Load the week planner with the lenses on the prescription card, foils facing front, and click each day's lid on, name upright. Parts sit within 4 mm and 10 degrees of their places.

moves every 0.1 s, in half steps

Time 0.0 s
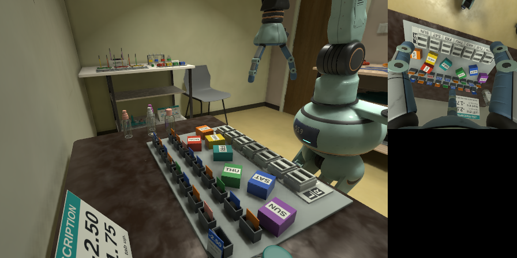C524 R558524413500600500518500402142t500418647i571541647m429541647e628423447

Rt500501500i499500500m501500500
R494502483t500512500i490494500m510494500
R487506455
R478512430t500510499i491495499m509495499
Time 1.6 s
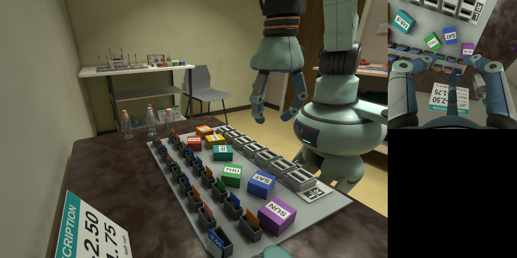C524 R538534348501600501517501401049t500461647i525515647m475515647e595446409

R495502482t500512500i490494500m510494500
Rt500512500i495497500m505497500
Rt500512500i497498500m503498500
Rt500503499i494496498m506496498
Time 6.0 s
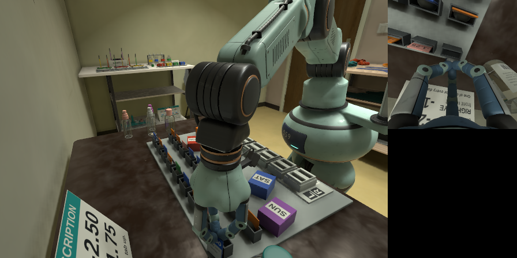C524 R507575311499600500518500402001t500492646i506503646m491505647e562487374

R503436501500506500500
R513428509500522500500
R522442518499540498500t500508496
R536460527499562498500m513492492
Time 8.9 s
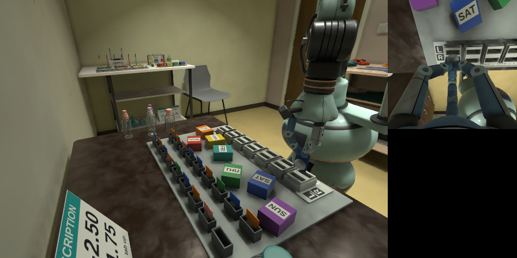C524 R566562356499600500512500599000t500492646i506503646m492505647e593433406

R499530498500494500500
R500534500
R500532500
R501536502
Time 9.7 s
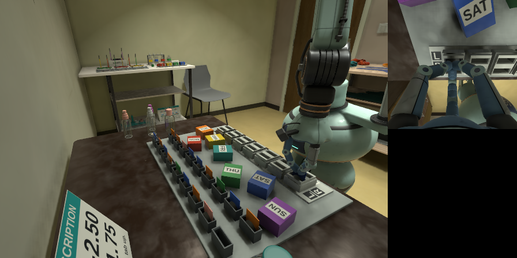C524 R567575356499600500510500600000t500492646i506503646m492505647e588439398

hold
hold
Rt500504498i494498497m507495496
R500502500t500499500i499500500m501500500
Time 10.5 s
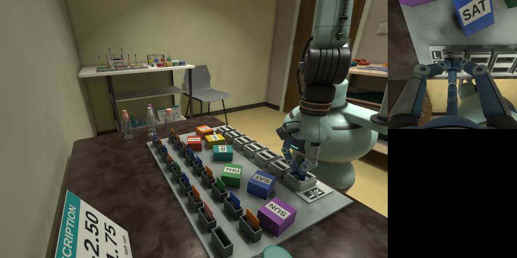C524 R567573356499600500510500600010t500487646i511505646m488507647e588438399

R485480488502478499500i507505500m494503500
R469484473500456500500i503502500m498501500
R453492461500434500500
R443496453500418500500
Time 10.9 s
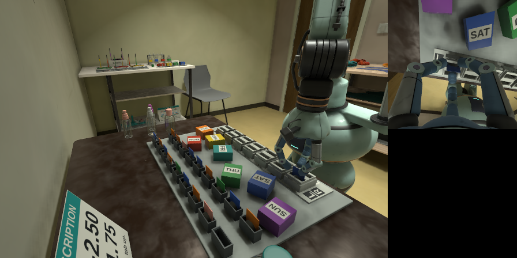C524 R560570351500600501478499598024t500480646i517510646m483510646e587440398

R440500452500412500500
R442500451500410500500
R442500451500410500500
R440500452498412501500
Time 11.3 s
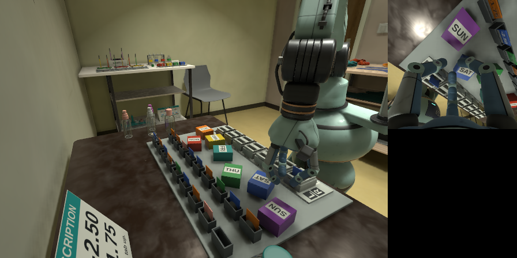C524 R547570340500600501422499563024t500480646i517510646m483510646e581447392

R440500452498410501500
R443500453500410500500
R442500451500410500500
R443502453498414501500
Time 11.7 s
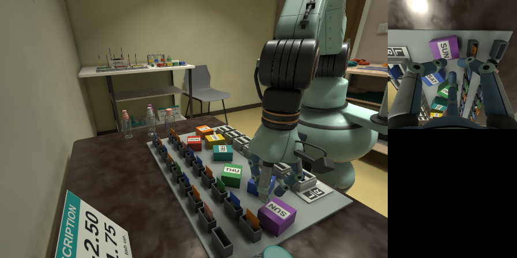C524 R534570329500600501400500499024t500480646i517510646m483510646e574456386

R450504458498426501500
R461508466500444500500
R478506482500470500500
R493502495498490501500
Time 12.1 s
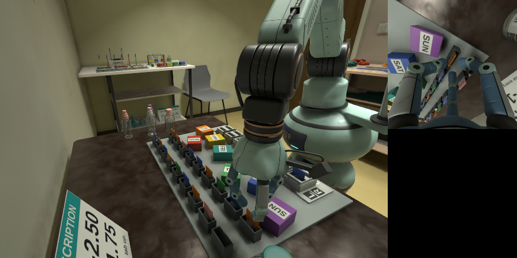C524 R526571322501600501409501459024t500480646i517510646m483510646e570464381

hold
hold
R500514500t500504500i496498500m504498500
R498528501
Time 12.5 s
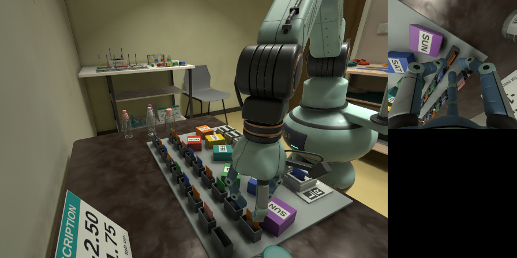C524 R526571322500600500409500458024t500480646i517510646m483510646e570464381

R498528501t500504500i496498500m504497500
R500520500t500504500i496498500m504497500
Rt500504500i496498500m504497500
R500502500t500504500i496498500m504498500
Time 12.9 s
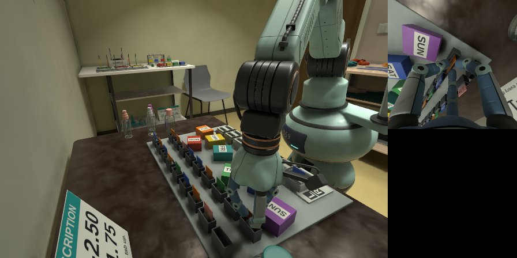C524 R526577322501600500409501458013t500486646i513507646m488507647e569467380

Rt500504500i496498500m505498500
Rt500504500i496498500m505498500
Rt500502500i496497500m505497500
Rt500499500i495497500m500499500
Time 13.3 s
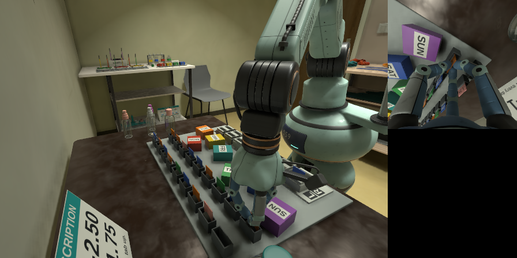C524 R526577322500600500409500458004t500489647i508505647m493505647e569466380

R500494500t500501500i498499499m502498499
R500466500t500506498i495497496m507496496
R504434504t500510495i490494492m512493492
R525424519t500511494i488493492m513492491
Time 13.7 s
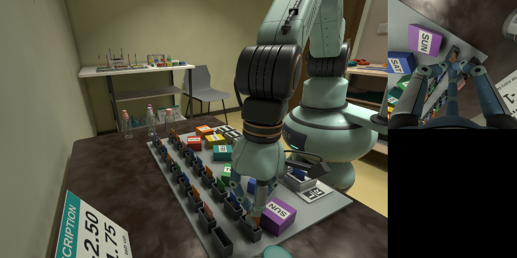C524 R526569322500600500409500458000t500492646i506503646m494503646e571462382

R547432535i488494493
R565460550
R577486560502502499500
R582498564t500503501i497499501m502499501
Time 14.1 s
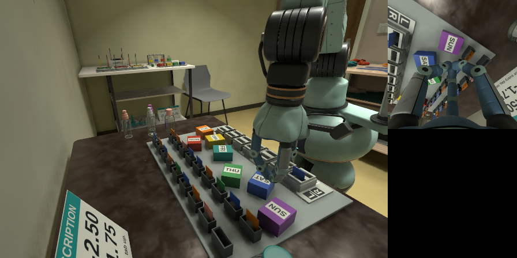C524 R539560332500600500409500458000t500492646i506503646m495503646e579448391

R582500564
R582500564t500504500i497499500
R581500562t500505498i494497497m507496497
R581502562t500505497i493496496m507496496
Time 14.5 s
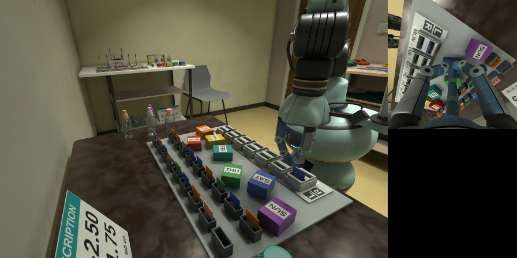C524 R557560347500600500409500459000t500492648i507504648m494504648e588437401

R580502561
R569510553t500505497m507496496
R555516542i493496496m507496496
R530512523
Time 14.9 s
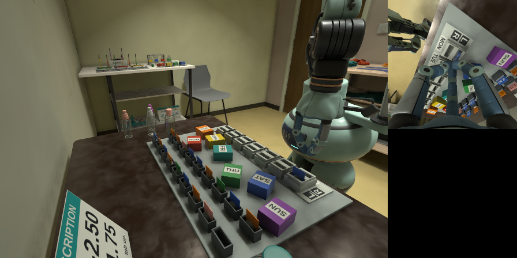C524 R572562359500600500409500459000t500492647i506503648m494503648e595432408

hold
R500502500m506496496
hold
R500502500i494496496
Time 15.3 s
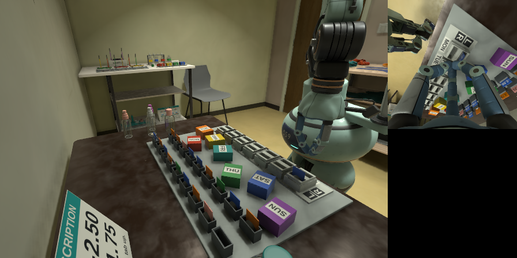C524 R573563359500600500409500459000t500492647i506503648m494503648e595432408

R497516499500502500500
R496530497
R496534497
R500532500
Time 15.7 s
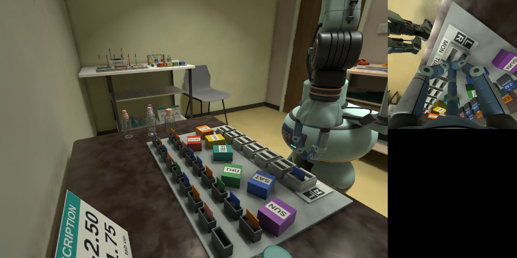C524 R573567359500600500409500459000t500492647i506503647m494503648e593434405

R501536502
R501540502
R500526500m505496497
Ri495496497
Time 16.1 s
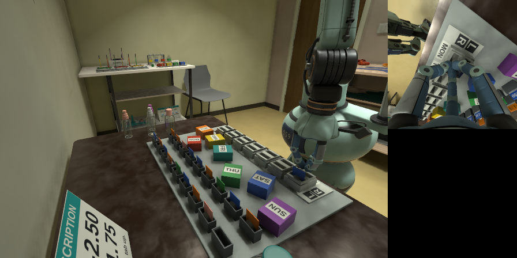C524 R573575359500600501409501459000t500492647i506503647m494503648e590437400

hold
hold
R502502499t500505498i495497497
Rt500500498i499499498m501499497
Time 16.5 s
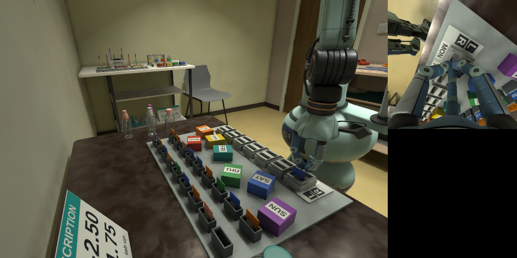C524 R573575359500600500409500459000t500492647i507503647m494503648e590437400

R500500500t500493499i507504499m493504499
R500494500t500488499i512506499m488507499
R500486500i511506500
R497480499
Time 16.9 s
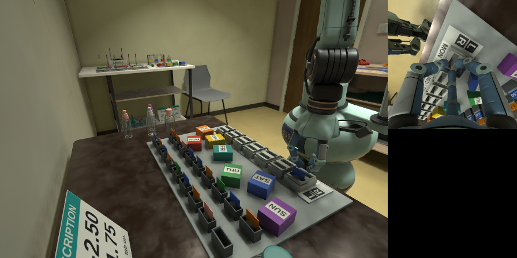C524 R573574359500600500409500460020t500481646i516508646m485508646e591437401

R474478488
R446482478i500501500
R426490468
R414496463
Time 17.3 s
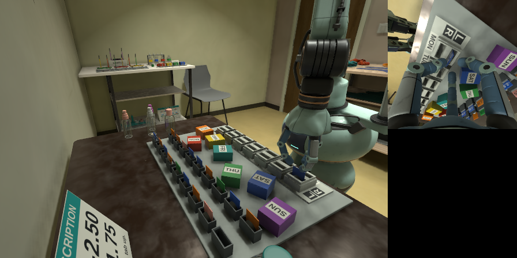C524 R563570355501600500409501459025t500480646i518510646m482510646e588438401

R410500460t500501500m501500500
R409500461499498503500
R410500463
R411500462
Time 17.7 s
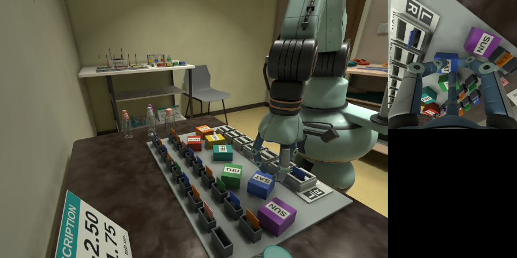C524 R543570346500600500409500459024t500480646i518510646m482510646e579445395

R410500460
R410500460
R422504465
R435508472
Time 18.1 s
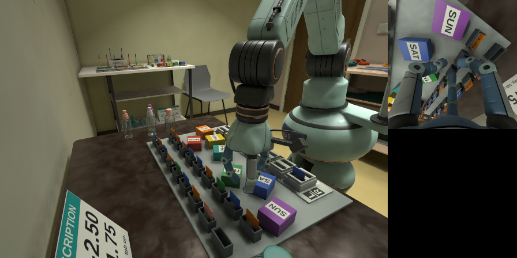C524 R526570338500600500409500459024t500481646i518510646m483510646e570456390

R462506483
R488502495
hold
R501500502500500500500
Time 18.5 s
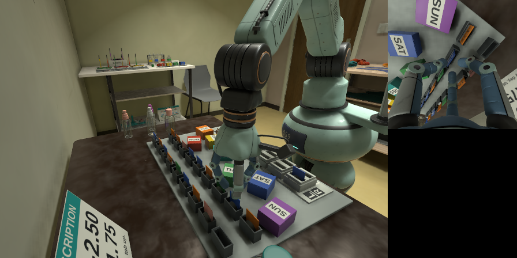C524 R519571335500600500409500459024t500481646i518510646m483510646e568459389

R500500500
hold
R502502499t500504500i496498500m504498500
R502514499
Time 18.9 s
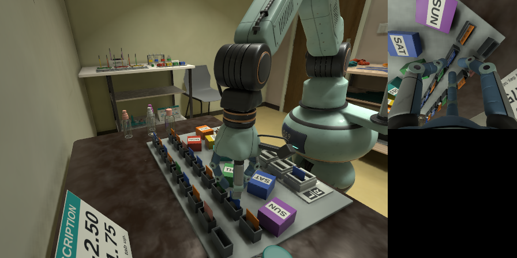C524 R519571335500600500409500459024t500481646i518510646m483510646e567459388

R500526500t500504500m504498500
R498528501t500504500i496498500m504498500
R500522500t500504500i496498500m504498500
Rt500504500i496498500m504498500
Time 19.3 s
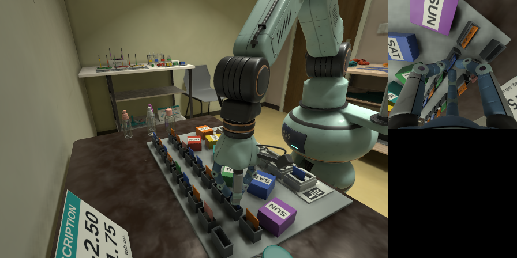C524 R519576335500600500409500459012t500487646i512507646m488507647e566462387

R500502500t500504500i496498500m504497500
Rt500504500i496498500m504497500
Rt500499500i496498500m505497500
Ri496497500m500500499
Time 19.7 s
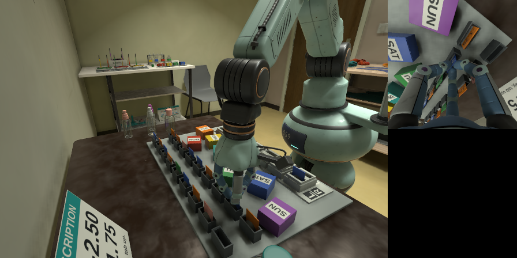C524 R520577335500600500409500459005t500489647i509506647m492505647e566462387

Ri495497500m499500499
R500494500t500503499i497498498m504497498
R500462500t500507497i494496495m509494496
R506430504t500511495i490494492m514492492
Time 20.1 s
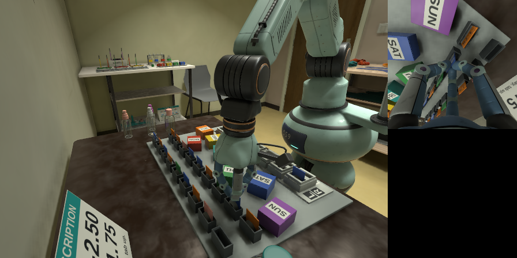C524 R519573335500600500409500459002t500489646i506504647m493504646e567460388

R528422524i489493492m513492492
R551436544
R570462559
R581488567
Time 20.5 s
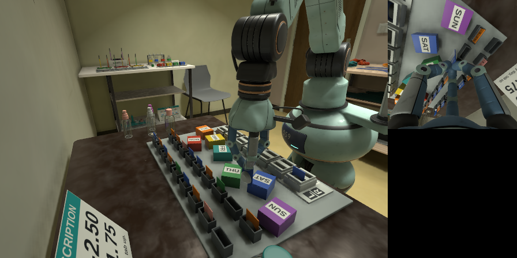C524 R527560342500600500409500459000t500490646i506503646m494503646e576446397

R584500570
R584502570
R585500571
R582502569
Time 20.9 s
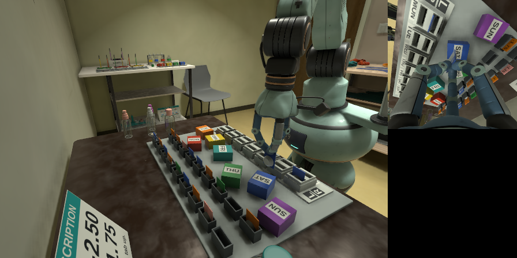C524 R548560360499600500409499459000t500490646i506503646m495503646e586436408

R571510561
R556518548
R531512527
R511504508
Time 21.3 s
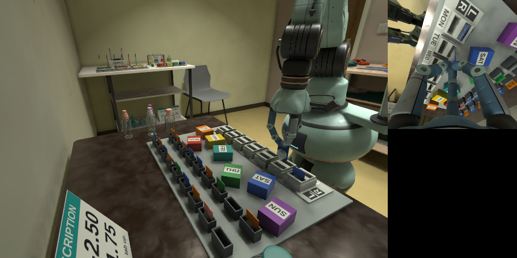C524 R560562370500600500409500459000t500490646i506503646m495503646e592431414

hold
hold
R497516499500506500500
R496532500500510500500
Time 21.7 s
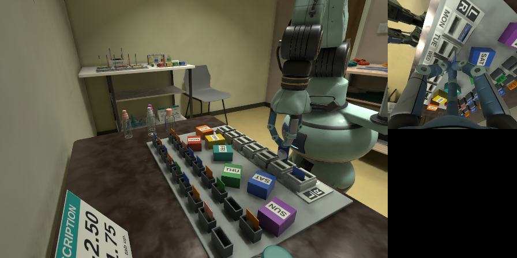C524 R560564370500600500408500460000t500490646i506503646m495503646e591432413

R498536501
R500532500500502500500
R501536502
R501540502
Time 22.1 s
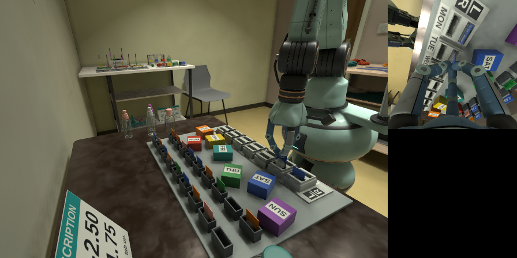C524 R560572370500600500407500463000t500490646i506503646m495503646e586435408

R502526499
R502508499
hold
hold
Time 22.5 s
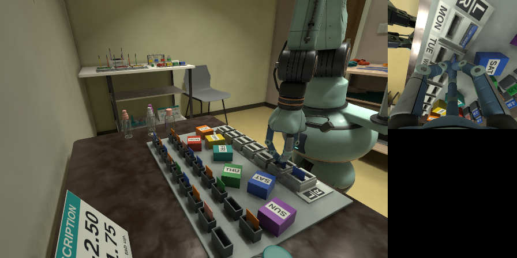C524 R560575370500600500407500463000t500490646i506503646m495503646e585437406

R500502500t500507497i492496495m509495495
Rt500502499i497498498m503498498
R500498500t500499500i501500500m499500500
R501494502t500497500i502501500m497501500
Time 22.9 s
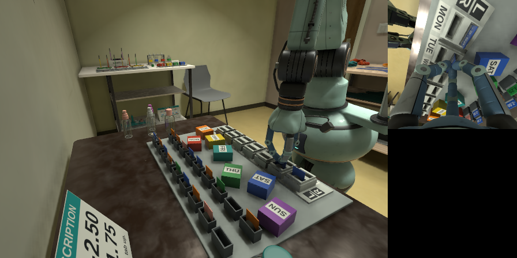C524 R560575370500600500407500463002t500488647i507504646m494504646e585437406

R501488502t500495500i504502500m496502500
R496482497t500490499i509505500m490505500
R473478487t500493500
R448478477t500497500
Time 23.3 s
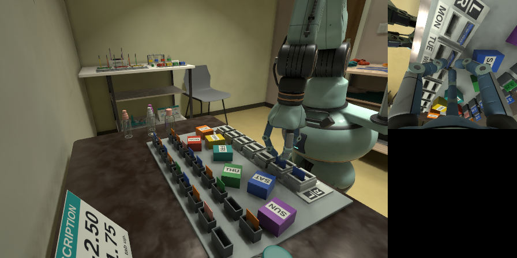C524 R559572370500600500407500463016t500481646i513507646m488507646e586436407

R428488469i503502500
R417496463500498500500m498501500
R410500460
R410500460500498500500
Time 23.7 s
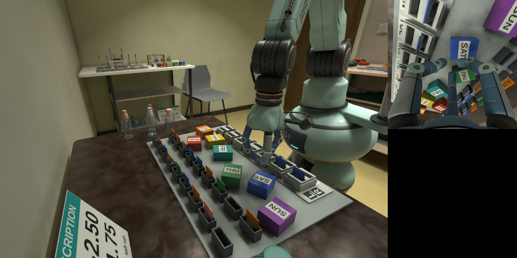C524 R540570361501600500408501462024t500480647i517509646m483510646e578441404

R411500462501496502500
R411500462
R412500459
R412502459498498501500
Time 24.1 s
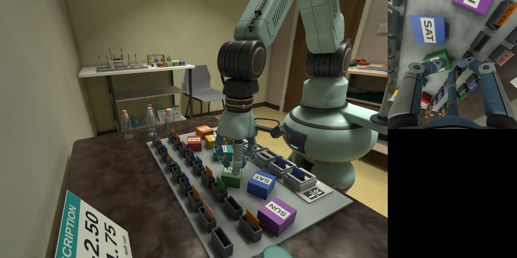C524 R523570354500600501408501460024t500480647i517509646m483510646e569451398

R412502459
R413500461500498500500
R420504466
R435508472499498503500
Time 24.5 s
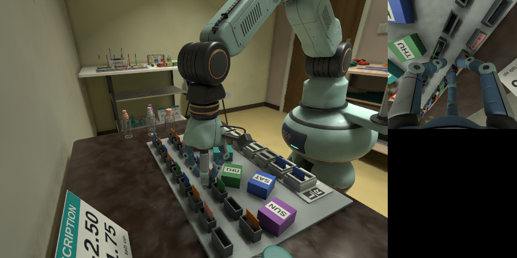C524 R504570345501600501409502459024t500480646i517509646m483510646e559465392

R464506482
R488502495
hold
hold
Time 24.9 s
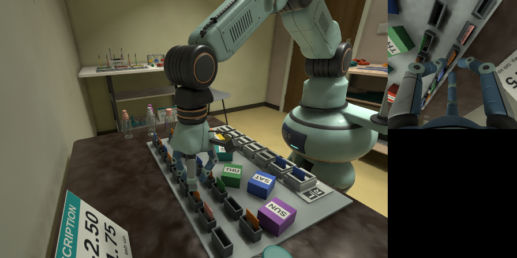C524 R498571342500600501409500458024t500480646i517509646m483510646e557469391

R500514500t500505500i497498500m504498500
R499528498
R499528498t500505500i497498500
R500520500t500505500i496498500m504498500
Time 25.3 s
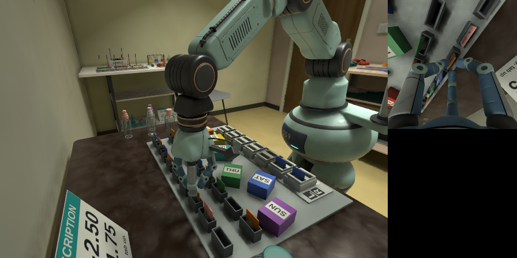C524 R497575341500600501409500458016t500485647i514508646m486508646e556471390

Rt500505500m504498500
R500504500t500505500i496498500m504498500
Rt500505500i496498500m504498500
R500500500t500501500m504498500
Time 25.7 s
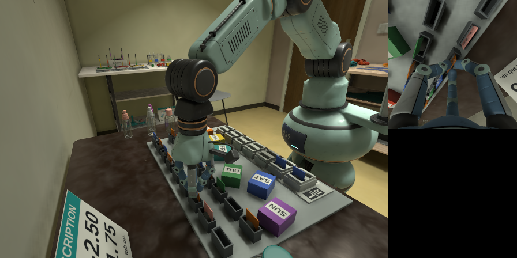C524 R498577342500600501409500458008t500490647i511506646m489506646e556472390

Rt500499500i496498500m504497500
Ri501500500m505497500
R500494500m505497500
R500464500t500506498i496497498m504497497
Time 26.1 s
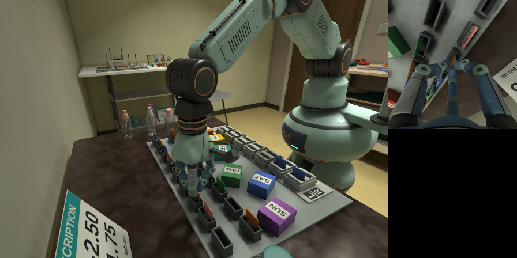C524 R498576342500600501409500458004t500488647i509505647m493505647e556472390

R506430504t500510496i490494495m508495494
R531422513t500512494i487493492m510493491
R560434526i489493493
R581462536i489493493m510492493
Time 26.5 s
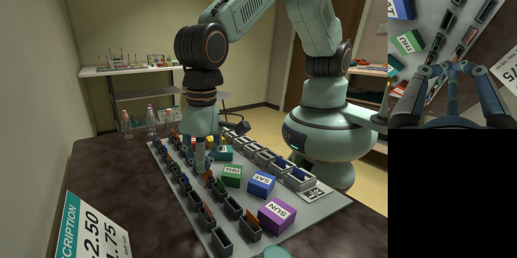C524 R502563344500600500409500458000t500491647i507505645m495504646e563459395

R592488541
R598498545
R600500544
R600500544
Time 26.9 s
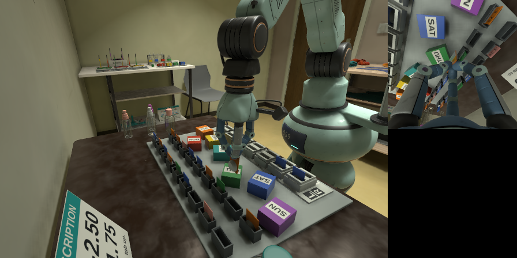C524 R522560353499600500409499458000t500491646i507505645m495504646e575444402

R598500545
R598500543
R598500543501502497500
R598500543
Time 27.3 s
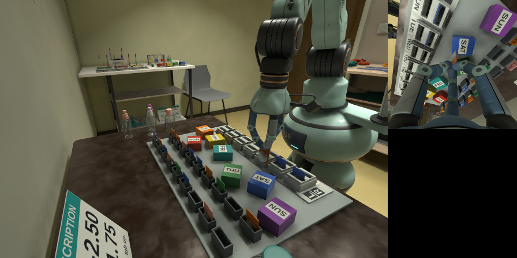C524 R544560363499600500409500458000t500491646i507505645m495504646e586435410

R596502544
R584510538
R566516529
R535512516
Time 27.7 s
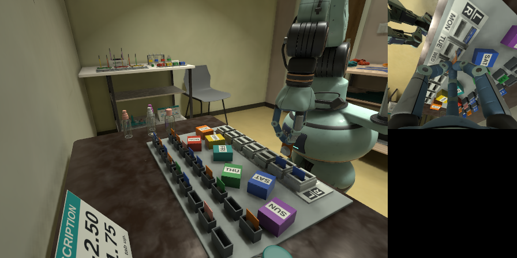C524 R564561372500600500409500459000t500491646i507505645m495504646e594430416

R511506504
hold
hold
R500516500500496500500
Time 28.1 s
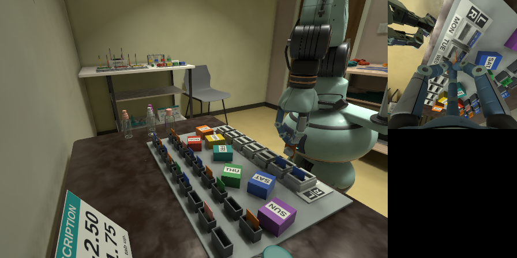C524 R567562373500600501409500459000t500491646i507505645m495504646e595430416

R500532500500494500500
R500536500500496500500
R500532500
R503536501
